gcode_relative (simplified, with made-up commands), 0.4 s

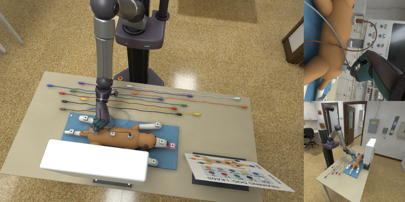R 654 -108 150, 61 -54 -57, 70 71 8, 0, tips 15 38 124, 16 59 126, 6 45 63, -10 43 56, -22 42 51. Base. Camera 920 158 1079, -44 0 -90, -12 99 5

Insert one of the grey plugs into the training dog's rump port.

G91 G1 X3.7 Y2.7 Z-0.7 A0.0 B0.0 C0.0 S0.3
